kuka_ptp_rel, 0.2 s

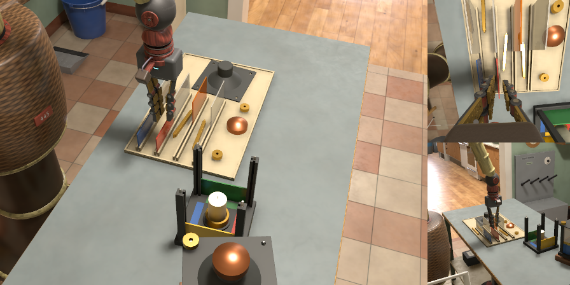R joints -15 16 38 103 -1 23 -84, 489 123 107, 1 0 -100, 99 17 0, 17. Torso joints 325. Base. Camera 977 -569 881, -31 62 -72, 88 47 2

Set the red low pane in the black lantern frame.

PTP_REL {A1 0.00, A2 1.13, A3 -1.57, A4 1.00, A5 -0.02, A6 -0.56, A7 0.02}
